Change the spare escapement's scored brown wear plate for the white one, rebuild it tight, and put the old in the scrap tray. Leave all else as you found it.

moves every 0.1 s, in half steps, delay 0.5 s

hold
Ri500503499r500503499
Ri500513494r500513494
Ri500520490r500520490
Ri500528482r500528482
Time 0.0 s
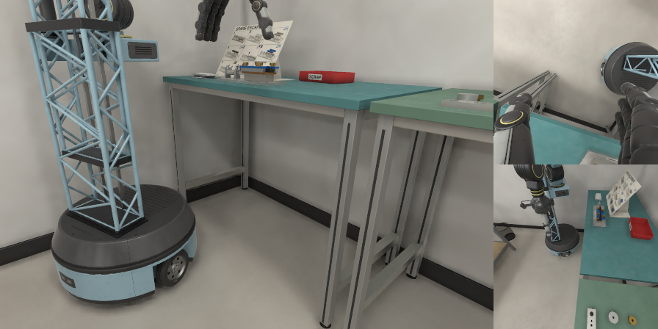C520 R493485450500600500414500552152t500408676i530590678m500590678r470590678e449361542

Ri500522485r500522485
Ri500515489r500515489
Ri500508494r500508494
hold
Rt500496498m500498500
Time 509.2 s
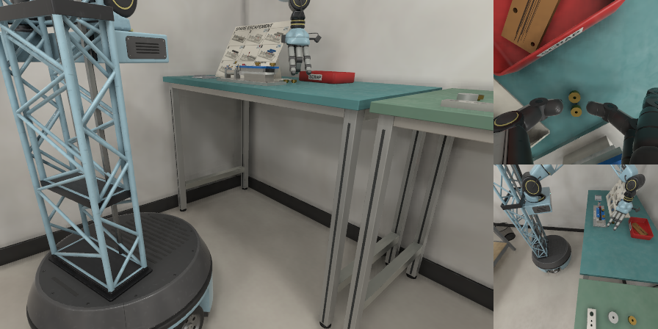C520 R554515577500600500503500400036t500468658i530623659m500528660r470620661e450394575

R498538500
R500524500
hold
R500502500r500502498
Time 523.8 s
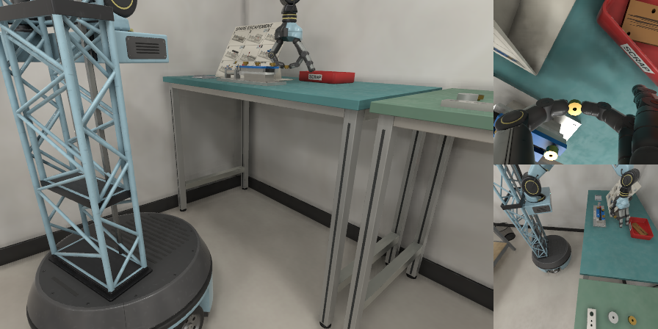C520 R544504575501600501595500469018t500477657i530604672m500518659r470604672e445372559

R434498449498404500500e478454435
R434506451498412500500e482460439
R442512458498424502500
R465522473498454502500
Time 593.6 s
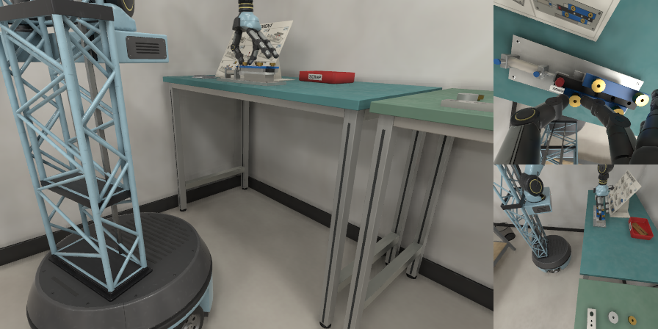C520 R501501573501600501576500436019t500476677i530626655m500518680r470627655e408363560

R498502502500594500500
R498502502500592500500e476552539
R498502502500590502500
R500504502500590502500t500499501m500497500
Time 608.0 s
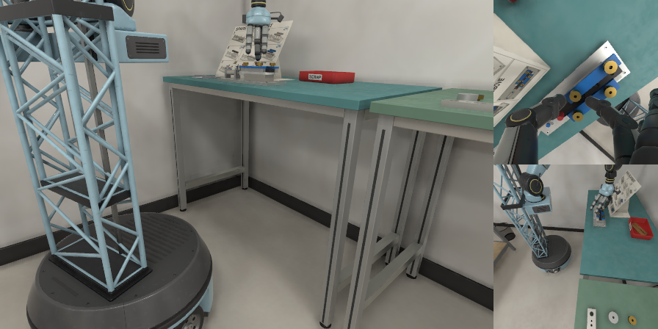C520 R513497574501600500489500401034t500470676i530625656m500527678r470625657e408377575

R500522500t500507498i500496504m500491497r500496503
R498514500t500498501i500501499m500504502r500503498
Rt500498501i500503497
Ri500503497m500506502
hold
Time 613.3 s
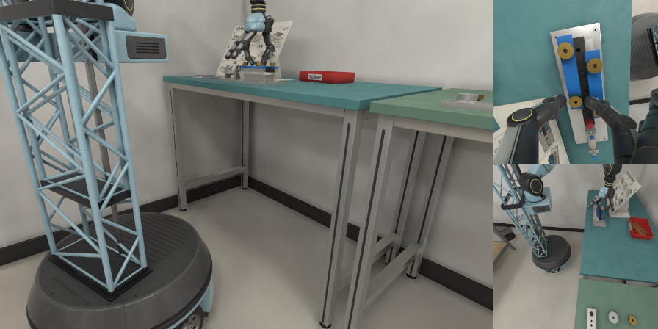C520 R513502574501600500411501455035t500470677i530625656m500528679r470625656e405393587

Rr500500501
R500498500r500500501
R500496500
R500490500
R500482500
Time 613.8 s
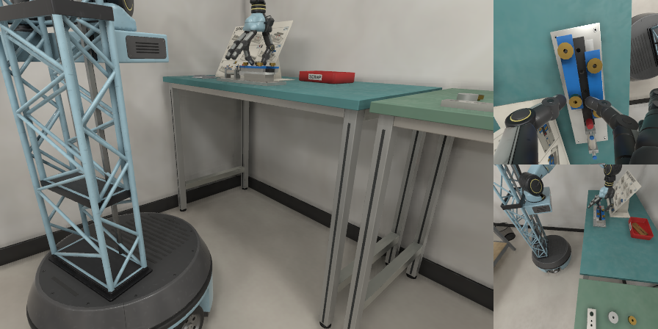C520 R513502574501600500410501455033t500471676i530625657m500527678r470624657e405393587

R502468496500496500500r500501499
R508452488498488500500
R517452479498468500500e513468476
R527466467500442502500e533460469
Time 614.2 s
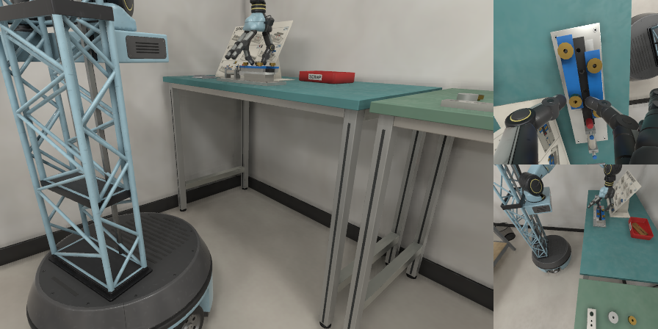C520 R513502574501600500410501455033t500471676i530625657m500527678r470624657e404393586

R536482457500424502500r500502498
R542492454500418500500
R540498453500418500500
R538506453500424500500e556466462
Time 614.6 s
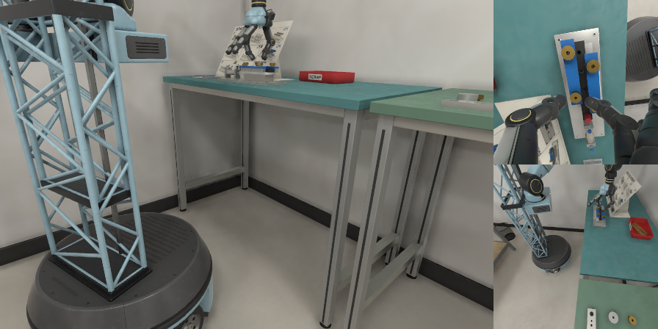C520 R514495573501600500412501452033t500471676i530625657m500527678r470623658e404389584

R536514457500434500500
R521522473500460500500
R508524488500484498500
R500520498
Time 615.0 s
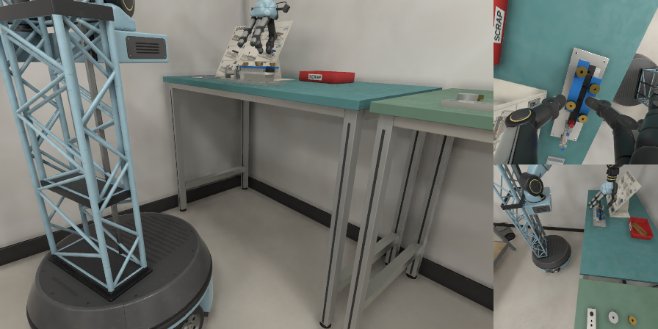C520 R521490565500600500446500416033t500471676i530625657m500527678r470623659e413380576

R498514502
R500508500
R500506500
hold
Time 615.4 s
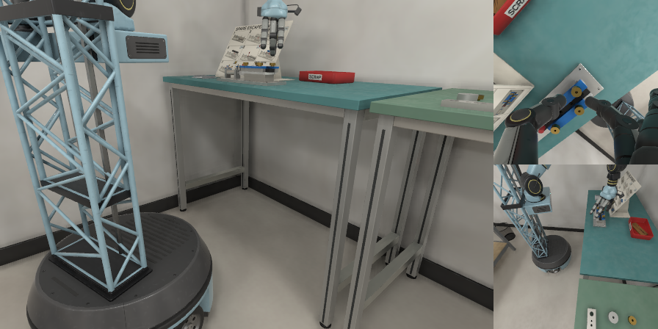C520 R528494556500600500489500401033t500471676i530625657m500527678r470623659e424374570

hold
hold
R500510500r500502498
R500520500t500506499i500497502m500492498r500501499
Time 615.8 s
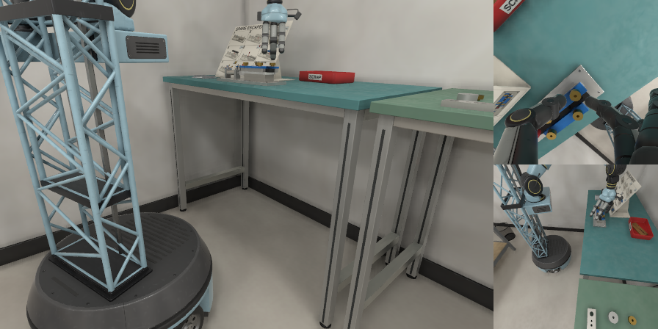C520 R527497556501600500490500401033t500471676i530625657m500527678r470623659e425375570

R500524500t500501500i500500501m500499500r500502498
R500522500t500505499i500499501m500493499r500502498
R500514500t500499500i500502499m500502501r500504496
hold
hold
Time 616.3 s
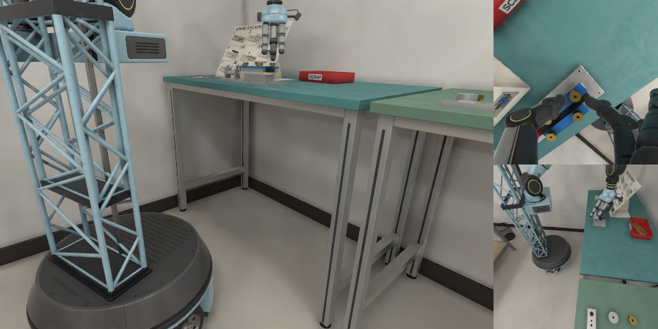C520 R527498556501600500490500401033t500471676i530625657m500527678r470622659e425376571

hold
Rt500504500i500501499m500492500r500505495
hold
hold
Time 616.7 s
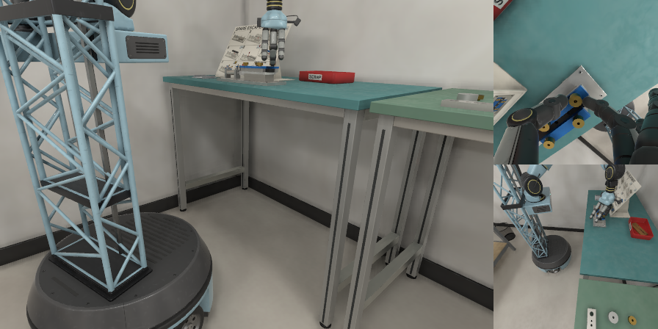C520 R527502557501600500490500401025t500474675i530624657m500522677r470622660e426377572

Ri500501499m500493500
Rt500503501m500490499
Rt500505501m500487498
Rt500507501m500484496
Rt500508499m500483494
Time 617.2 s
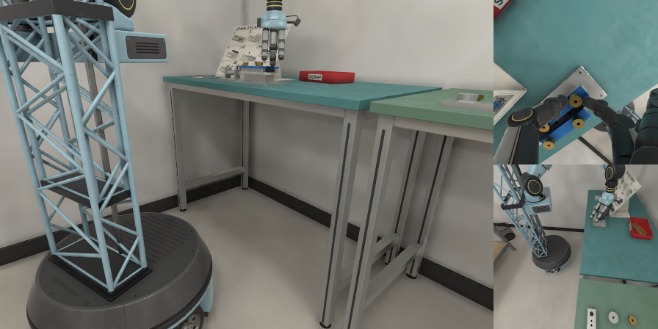C520 R527502556501600500489500401022t500475675i530626656m500521678r470622659e426377572

Rt500509498m500482493
Rt500510495m500484493
hold
hold
R500502500500538500500e493522520
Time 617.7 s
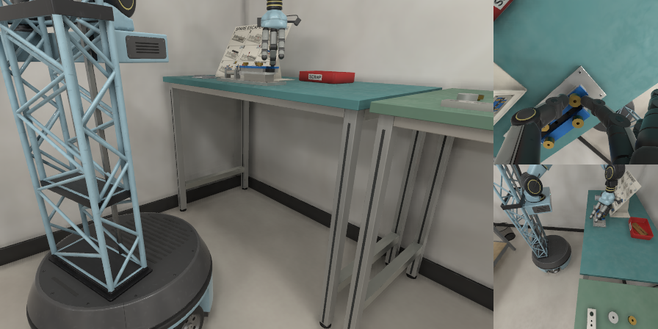C520 R527501556501600500489500401020t500476678i530626655m500519680r470622659e426377572

R500502500500572500500
R500502502500576500500
R500502500500562500500e491532528
R500502500500548500500
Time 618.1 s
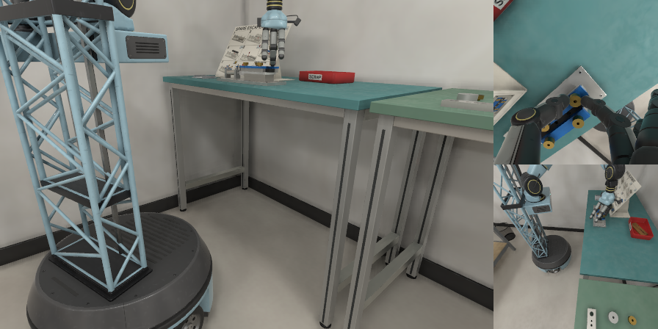C520 R528502556501600500490500401019t500477676i530626655m500519679r470622659e426377572

R500502500500536500500
R500500500500520500500
hold
hold
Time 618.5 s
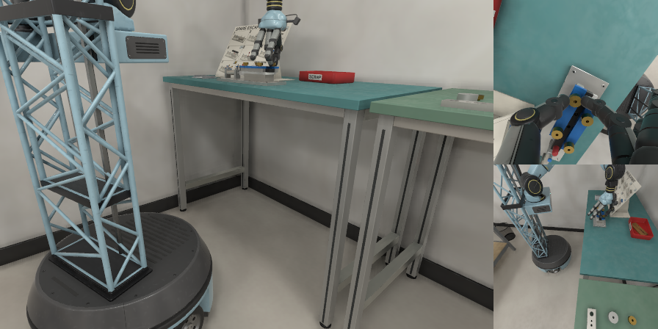C520 R527502556501600500449500414019t500477676i530626655m500519679r470622659e424382576

hold
R500502500500520500500
R500502500500540500500e497522516
R500502500500548500500
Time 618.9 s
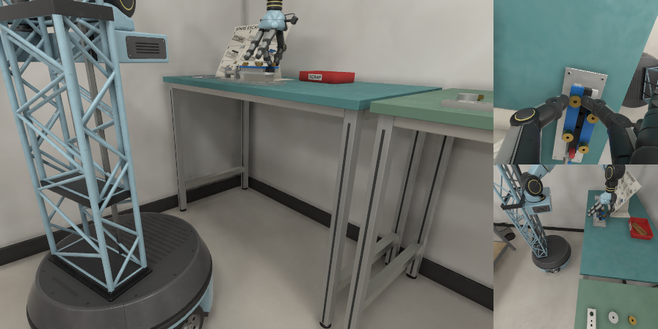C520 R527502556501600500431500427019t500477676i530626655m500519679r470622659e423386580

R500500500500546500500
R500502500500530500500
hold
hold
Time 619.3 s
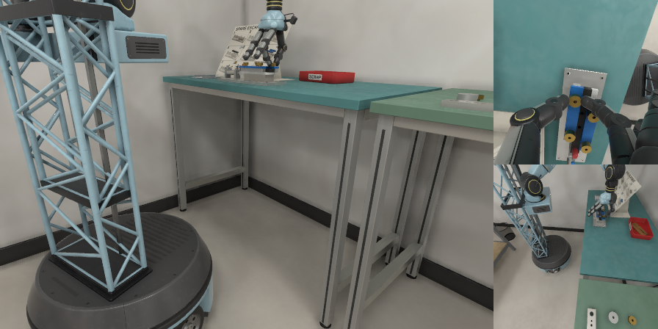C520 R527502556501600499425500434019t500477676i530626655m500519679r470622659e423387580

Rt500501500m500498499r500504497
Rt500501500m500499500r500501499
R502500502t500499500m500499500r500499500
R502500500502498500500m500499500e500504502
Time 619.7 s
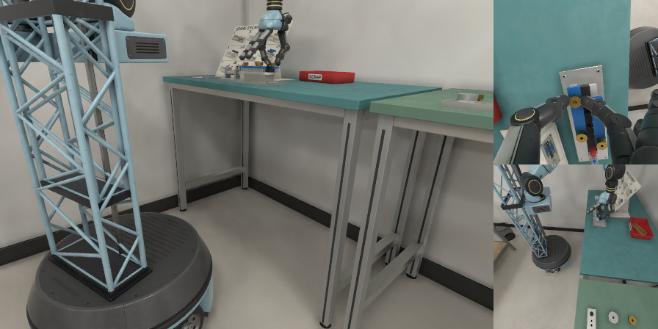C520 R527502556500600499411500455019t500477676i530626655m500519679r470622659e422391583

R500498500502486500500t500499500m500500499r500497503
R500496500500470500500t500499500m500500499
R500494500500444500500t500497500m500502499
R500494498500422500500t500494500m500506499r500501499
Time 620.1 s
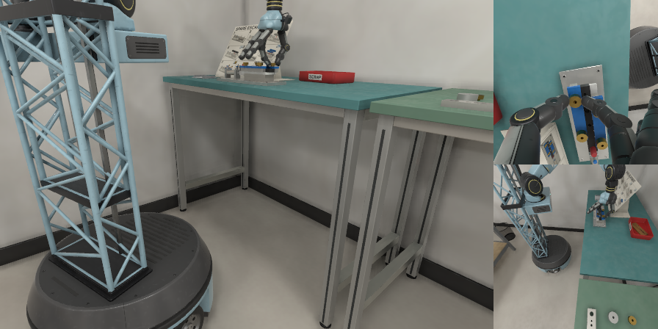C520 R527502556500600499411500455021t500476676i530626655m500521680r470623658e422391583

R500496498500410500500i500499501m500506499r500503497e511456464
R500500500500406500500t500498500m500503500
R500502500500408500500t500501500r500504496
R500502498500438500500i500499501m500499500r500505496
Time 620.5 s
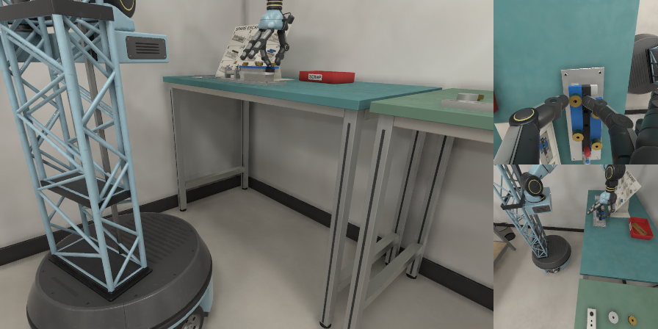C520 R527501556500600500423500437024t500475676i530626655m500522679r470621660e423388581

R498504498500474500500
R498506502
hold
hold
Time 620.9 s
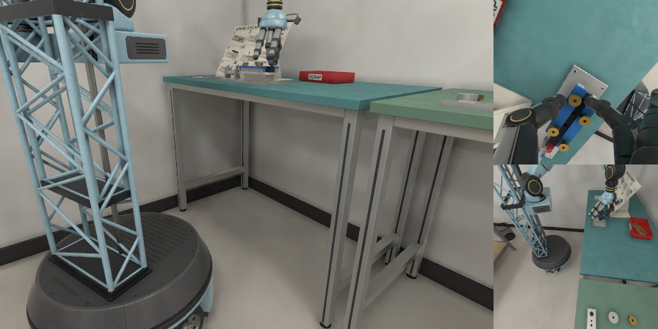C520 R527501556500600500478500402033t500471676i530626656m500527679r470620661e426379573

Rt500505500i500501499m500495500r500501499
Rm500491500r500501499
hold
Rt500504500i500501499
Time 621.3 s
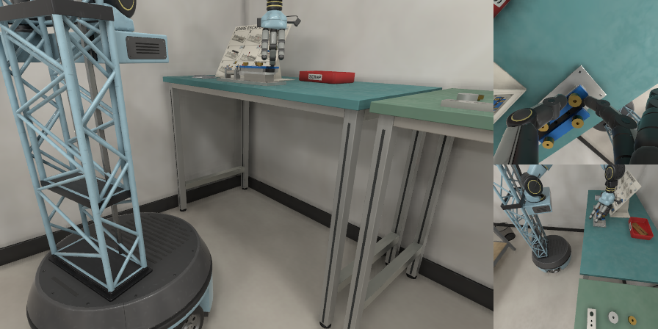C520 R527502556500600500490500400031t500472676i530625657m500526678r470625657e427377571

Rt500506499m500494499
Rt500508498m500491498
Rt500510497m500488496
Rt500511496m500486495
Rm500484494
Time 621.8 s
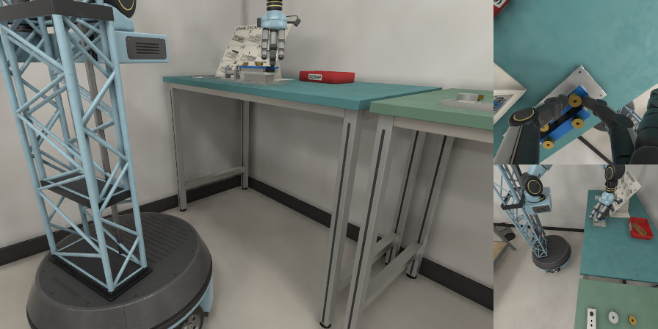C520 R527502556500600500490500401022t500475676i530626656m500520679r470626656e427377571

Rt500512495m500482493
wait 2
R500500498500538500500e491522522
R500500498500572500500
R500500500500576500500
R502500498500562500500
R500500500500548500500e491526524
R498502500500536500500
R500500500500520500500
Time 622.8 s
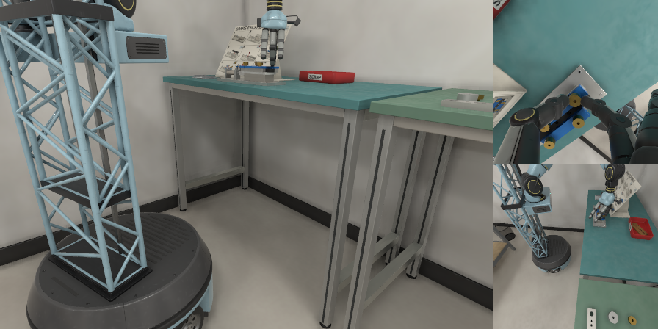C520 R527502556500600500481500402019t500476676i530626655m500518679r470626656e426379573

R500500500500508500500
hold
hold
R500502500500520500500
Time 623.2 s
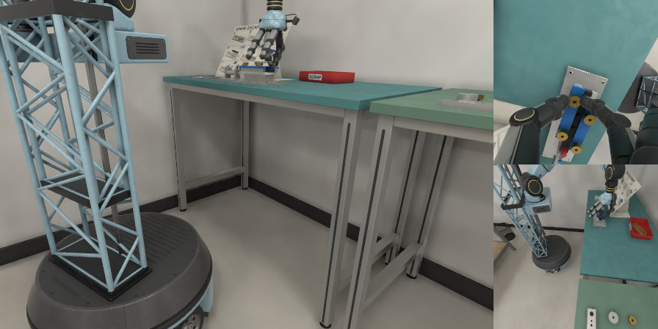C520 R527502556500600500436500423017t500477675i530626655m500518679r470626656e423386579

R500502500500540500500
R500500500500548500500
R500500500500546500500e495528520
R500502500500530500500t500500501m500498499
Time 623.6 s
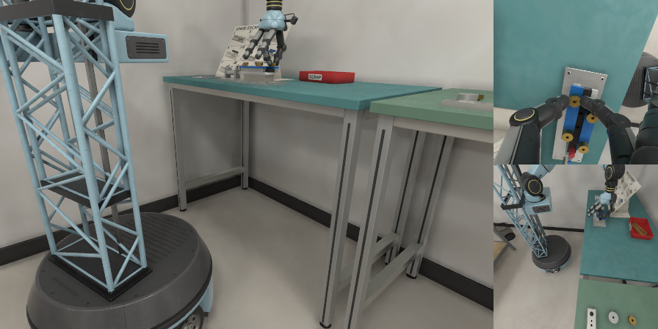C520 R527502556501600500431501427017t500477675i530626655m500518679r470626656e423386580

Rm500497498
Rt500501502m500495498
Rt500503501m500492497
Rt500505500m500490497
